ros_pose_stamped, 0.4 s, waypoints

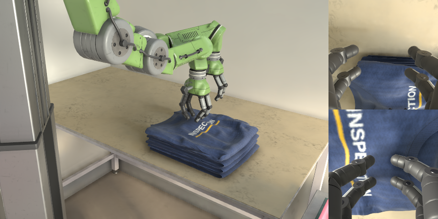R 427 189 113, 0 0 -100, -71 71 0, 21, tips 19 -19 147, 18 19 146, -18 19 147, -18 -19 147. L 525 346 136, 0 0 -100, 71 -71 0, 69, tips 18 43 147, 18 -43 147, -18 -43 147, -18 42 146. Base. Camera 142 -929 631, 14 91 -40, 99 -14 2
right_pose: {position: {x: 0.4274, y: 0.1894, z: 0.1127}, orientation: {x: 0.384, y: -0.923, z: 0.001, w: 0.002}}
right_gripper: {position: 0.0214}
right_thumb: {thumb_x: 0.0185, thumb_y: -0.0188, thumb_z: 0.1467}
right_index: {index_x: 0.0184, index_y: 0.0186, index_z: 0.1464}
right_middle: {middle_x: -0.0184, middle_y: 0.0186, middle_z: 0.1466}
right_ring: {ring_x: -0.0184, ring_y: -0.0190, ring_z: 0.1466}
left_pose: {position: {x: 0.5247, y: 0.3459, z: 0.1357}, orientation: {x: 0.924, y: 0.381, z: -0.001, w: 0.002}}
left_gripper: {position: 0.0693}
left_thumb: {thumb_x: 0.0184, thumb_y: 0.0426, thumb_z: 0.1468}
left_index: {index_x: 0.0184, index_y: -0.0428, index_z: 0.1468}
left_middle: {middle_x: -0.0184, middle_y: -0.0427, middle_z: 0.1468}
left_ring: {ring_x: -0.0184, ring_y: 0.0423, ring_z: 0.1462}
base: {forward: 0.0000, left: 0.0000, turn_left: 0.000}

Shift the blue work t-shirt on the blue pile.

right_pose: {position: {x: 0.4280, y: 0.1891, z: 0.0902}, orientation: {x: 0.384, y: -0.923, z: 0.001, w: 0.001}}
right_gripper: {position: 0.0217}
right_index: {index_x: 0.0184, index_y: 0.0189, index_z: 0.1465}
right_middle: {middle_x: -0.0184, middle_y: 0.0190, middle_z: 0.1467}
right_ring: {ring_x: -0.0184, ring_y: -0.0193, ring_z: 0.1467}
left_pose: {position: {x: 0.5241, y: 0.3460, z: 0.1354}, orientation: {x: 0.924, y: 0.381, z: 0.000, w: 0.002}}
left_thumb: {thumb_x: 0.0184, thumb_y: 0.0426, thumb_z: 0.1464}
left_index: {index_x: 0.0184, index_y: -0.0427, index_z: 0.1463}
left_middle: {middle_x: -0.0184, middle_y: -0.0426, middle_z: 0.1463}
left_ring: {ring_x: -0.0184, ring_y: 0.0425, ring_z: 0.1464}
